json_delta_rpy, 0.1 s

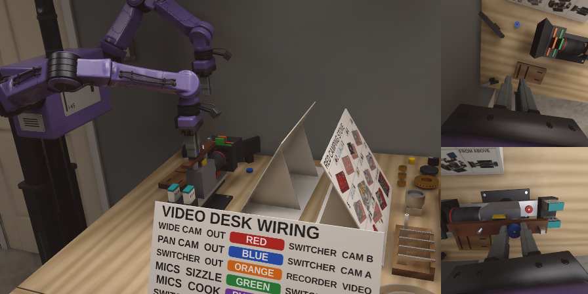R 591 -79 227, -1 0 -100, 14 -99 0, 25. L 500 250 322, 0 0 -100, 1 -100 0, 15. Base. Camera 1199 -1226 755, -38 85 -37, 92 38 -8

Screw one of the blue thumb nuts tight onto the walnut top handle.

{"right": {"rotation": {"roll": 0.0, "pitch": -0.1, "yaw": -12.9}, "grip": 0.00}}
